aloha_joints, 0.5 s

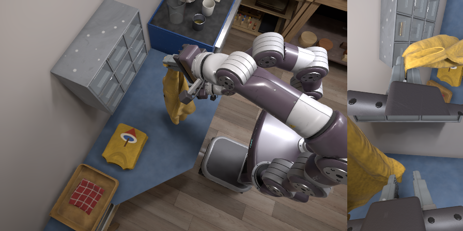R joints -14 28 36 112 0 -62 -5, 533 -68 1080, 88 22 -42, 28 -96 8, 29. L joints -15 2 -1 90 0 34 -85, 544 61 1479, 79 -21 -58, -58 7 -81, 7. Torso joints 841. Base. Camera 396 359 1957, 14 -30 -94, -91 -42 0
[-0.260, 0.043, -0.017, 1.564, -0.005, 0.600, -1.481, 0.07, -0.251, 0.490, 0.628, 1.962, 0.004, -1.080, -0.089, 0.31, 0.841, 0.000, 0.000, 0.000]

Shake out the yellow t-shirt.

[-0.261, 0.045, -0.017, 1.561, -0.005, 0.602, -1.481, 0.05, -0.248, 0.502, 0.642, 1.959, -0.004, -1.105, -0.087, 0.67, 0.841, 0.000, 0.000, 0.000]
